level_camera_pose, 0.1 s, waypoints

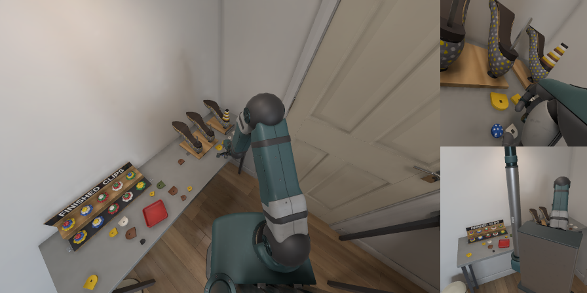R 29 769 553, -16 98 11, -6 -12 99, 26, tips 16 18 106, 17 74 108, 6 44 74. Base. Camera 802, 0 79 61, 100 0 0
R507692388484598511494488599026t500500500i500500500m500500500 B500500500

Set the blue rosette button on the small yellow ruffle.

R507694388484598511494488599021t500505500i500495500
